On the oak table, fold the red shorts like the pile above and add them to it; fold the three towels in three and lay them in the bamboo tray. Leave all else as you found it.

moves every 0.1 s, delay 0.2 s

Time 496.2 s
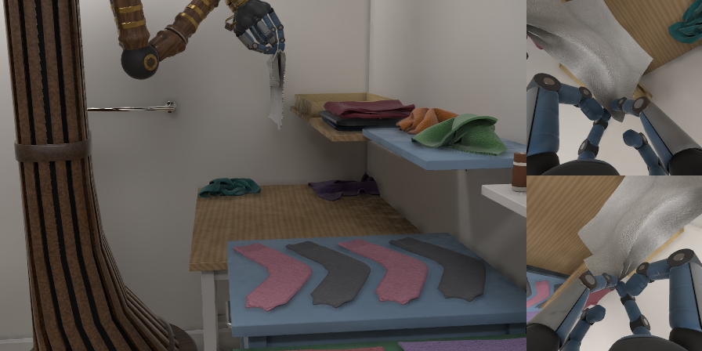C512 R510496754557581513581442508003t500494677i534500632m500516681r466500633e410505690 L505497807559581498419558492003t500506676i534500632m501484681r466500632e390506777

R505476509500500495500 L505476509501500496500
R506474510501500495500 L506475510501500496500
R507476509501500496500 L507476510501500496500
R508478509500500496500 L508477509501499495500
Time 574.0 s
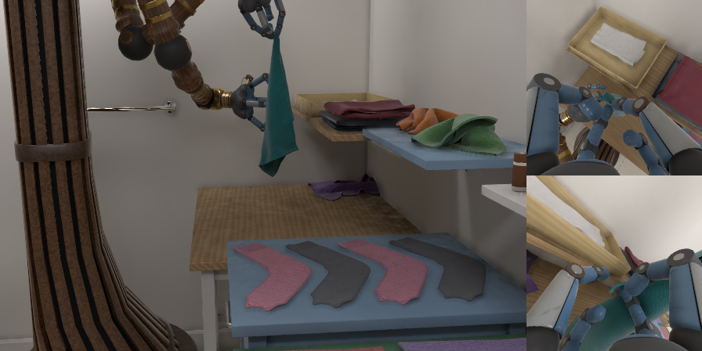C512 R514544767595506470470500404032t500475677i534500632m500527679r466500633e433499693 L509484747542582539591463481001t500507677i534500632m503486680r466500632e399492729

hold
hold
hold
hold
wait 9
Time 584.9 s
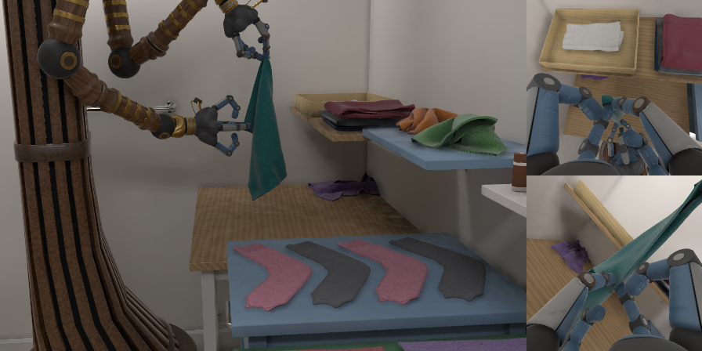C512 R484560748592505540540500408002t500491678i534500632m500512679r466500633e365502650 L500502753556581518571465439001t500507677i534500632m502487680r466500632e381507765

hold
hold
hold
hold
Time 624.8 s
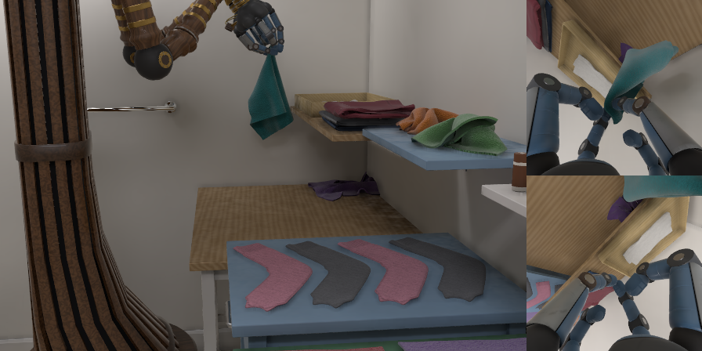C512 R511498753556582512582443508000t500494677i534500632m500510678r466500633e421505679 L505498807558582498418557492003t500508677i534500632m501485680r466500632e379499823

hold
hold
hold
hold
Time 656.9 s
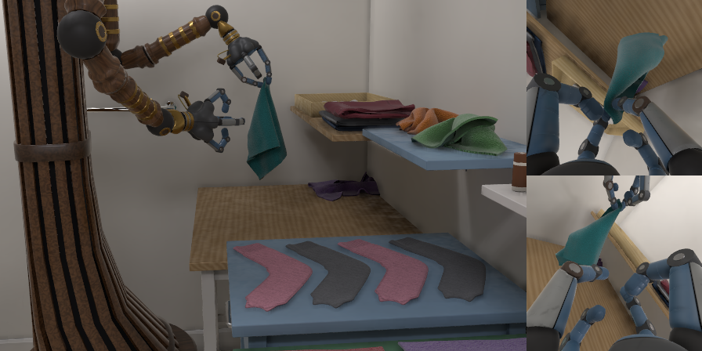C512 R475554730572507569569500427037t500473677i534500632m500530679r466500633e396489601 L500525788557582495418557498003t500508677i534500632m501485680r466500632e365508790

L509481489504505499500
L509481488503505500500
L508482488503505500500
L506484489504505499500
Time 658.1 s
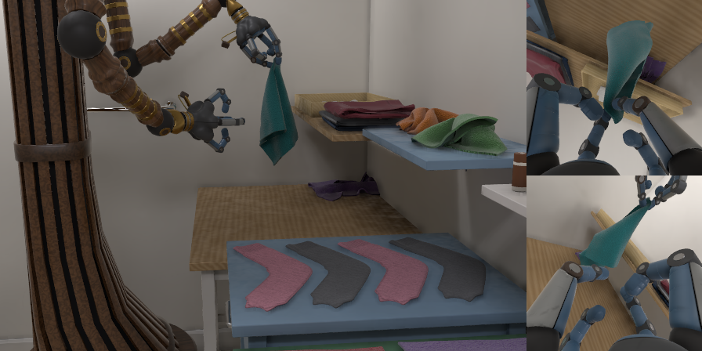C512 R475554729572507569569500427037t500473677i534500632m500530679r466500633e396489601 L508509775558582494426555538003t500508677i534500632m499485680r466500632e380507779

L499495493508512499500
L499495493508512499500
L499496493508513499500
L498496493508513499500
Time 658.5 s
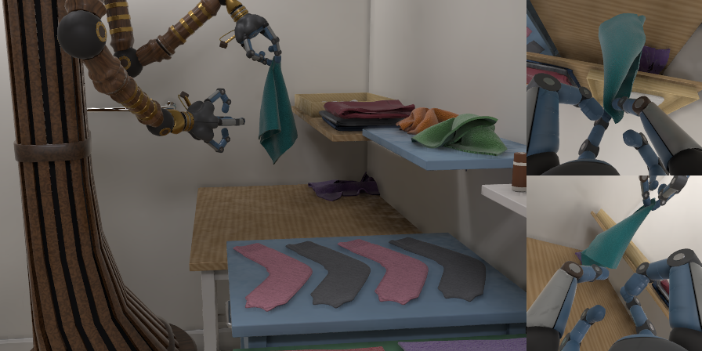C512 R475554729572507569569500427037t500473677i534500632m500530679r466500633e396489601 L508507771558581493436551558003t500508677i534500632m499485680r466500632e381507778

L498496493508513499500
L498496493508513499500
L498496493508512499500
L498496493508512498500
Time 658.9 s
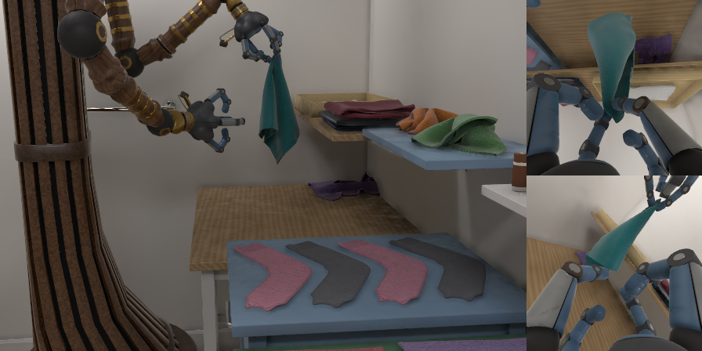C512 R476554729572507569569500427037t500473677i534500632m500530679r466500633e396489601 L508505768557581491450543575003t500508677i534500632m498485680r466500632e382507777

L498497494508513498500
L498497494508513499500
L498497494508513499500
L498497494508512499500
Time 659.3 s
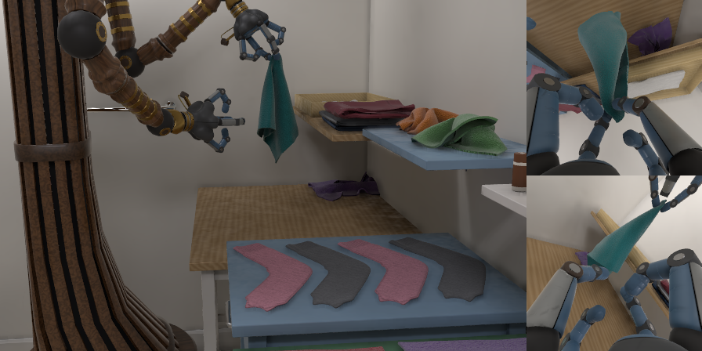C512 R476554729572507569569500427037t500473677i534500632m500530679r466500633e396489601 L508504765557581490467534588003t500508677i534500632m498485680r466500632e383507776

L498497494508512499500
L498496494508513499500
L498497495508513499500
L498497495508513499500
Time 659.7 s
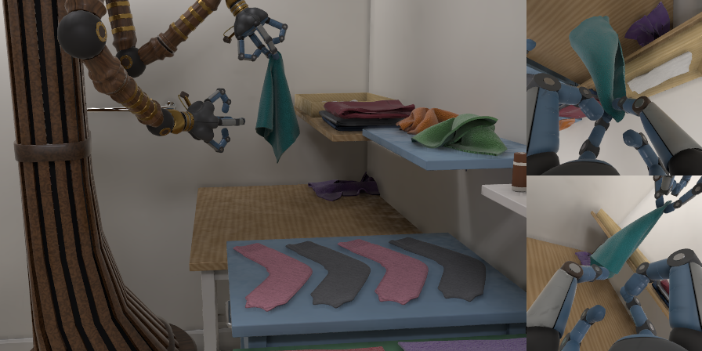C512 R476554729572507569569500427037t500473677i534500632m500530679r466500633e396489601 L508503762557582490485522596003t500508677i534500632m497485680r466500632e384507775

L498498496508513499500
L497498496507512498500
L497498496507512498500
L498497497508513499500
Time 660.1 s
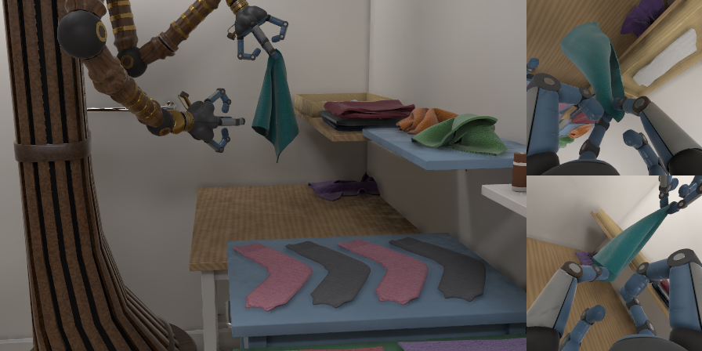C512 R476554729572507569569500427037t500473677i534500632m500530679r466500633e396489601 L508502759556582488506510599003t500508677i534500632m497485680r466500632e385507774

L498497497508513499500
L498498497508513499500
L498499497508512499500
L498499498508512499500
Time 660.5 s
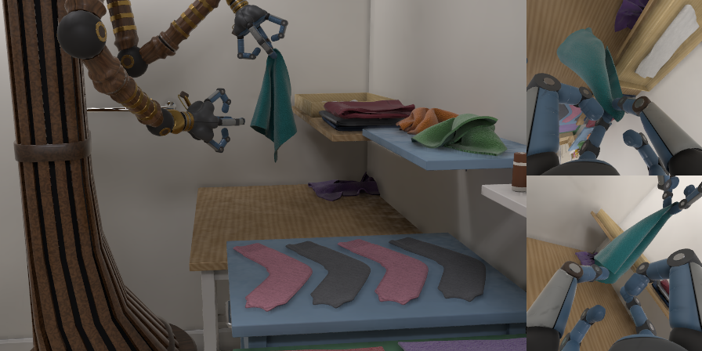C512 R476554729572507569569500427037t500473677i534500632m500530679r466500633e396489601 L507502757555583487525498597003t500508677i534500632m497485680r466500632e386507773

L498498499508513498500
L498498499508513498500
L498499500508512499500
L499499500508511499500
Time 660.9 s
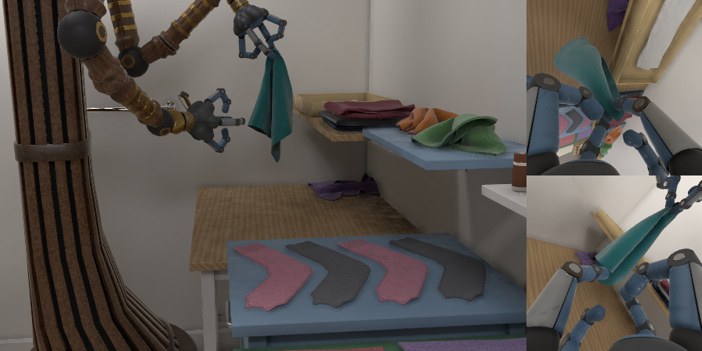C512 R476554729572507569569500427037t500473677i534500632m500530679r466500633e396489601 L507501756554583487543486589003t500508677i534500632m496486680r466500632e386506773

L499499501505507499500
hold
hold
hold
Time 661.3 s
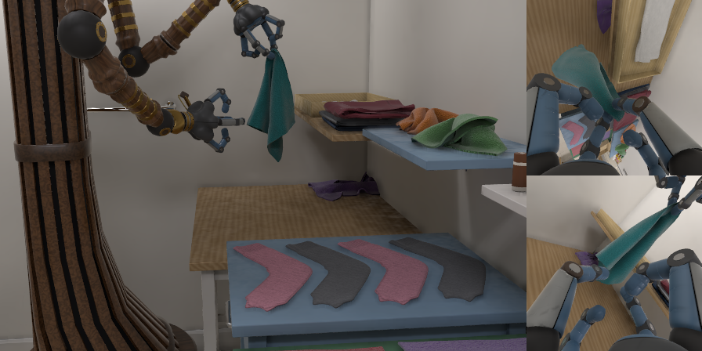C512 R476554729572507569569500427037t500473677i534500632m500530679r466500633e396489601 L507501756554583488554477581003t500508677i534500632m496486680r466500632e387506773

hold
hold
L498500501500501500500
hold
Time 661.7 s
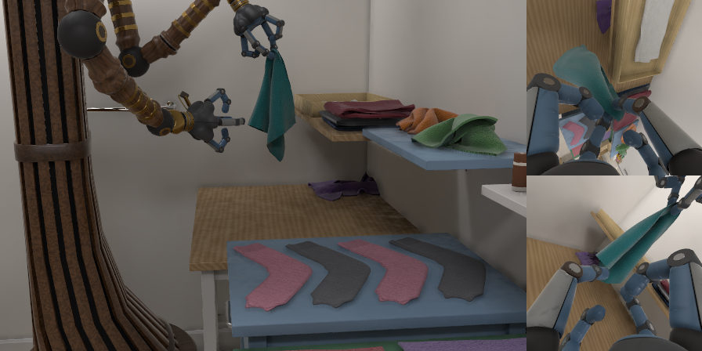C512 R476554729572507569569500427037t500473677i534500632m500530679r466500633e396489601 L507501756554583488554477581003t500508677i534500632m496486680r466500632e387506773

L498499502
hold
hold
hold
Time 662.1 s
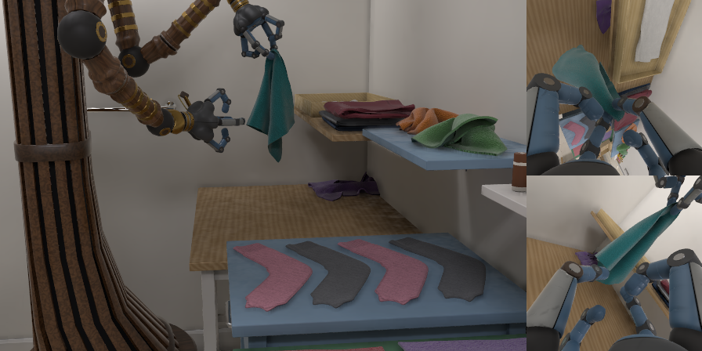C512 R476554729572507569569500427037t500473677i534500632m500530679r466500633e396489601 L507502756554584487555477581003t500508677i534500632m496486680r466500632e387506773

hold
hold
hold
hold
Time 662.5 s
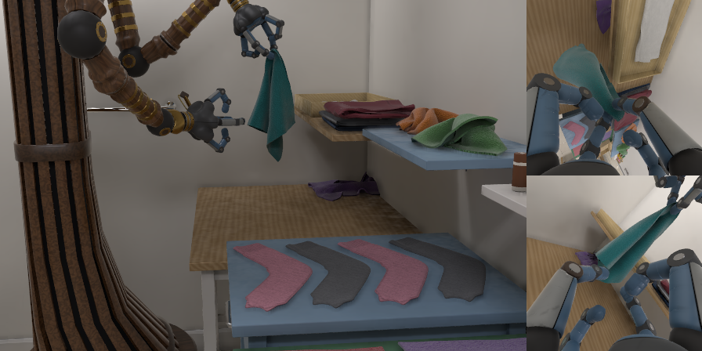C512 R476554729572507569569500427037t500473677i534500632m500530679r466500633e396489601 L507501756554584487555477581003t500508677i534500632m496486680r466500632e387506773

hold
hold
hold
hold
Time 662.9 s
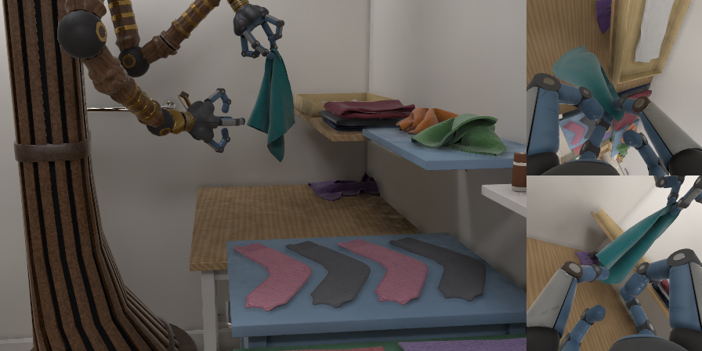C512 R476554729572507569569500427037t500473677i534500632m500530679r466500633e396489601 L507501756554584487555477581003t500508677i534500632m496486680r466500632e387506773

hold
hold
hold
hold
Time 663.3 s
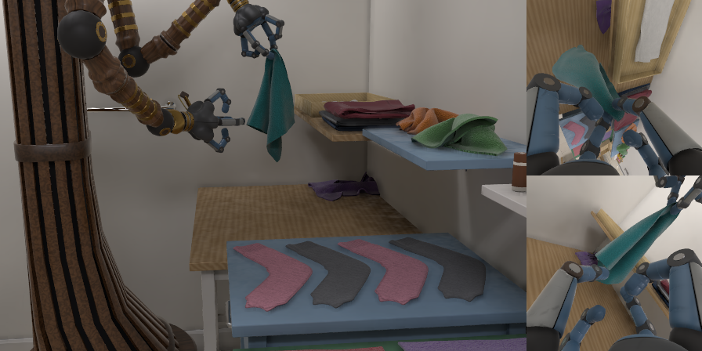C512 R476554729572507569569500427037t500473677i534500632m500530679r466500633e396489601 L507501756554584487555477581003t500508677i534500632m496486680r466500632e387506773

hold
hold
hold
hold
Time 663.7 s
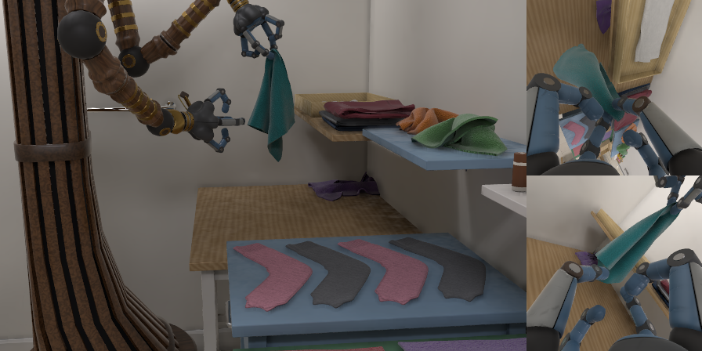C512 R476554729572507569569500427037t500473677i534500632m500530679r466500633e396489601 L507501756554584487555477581003t500508677i534500632m496486680r466500632e387506773

hold
hold
hold
hold
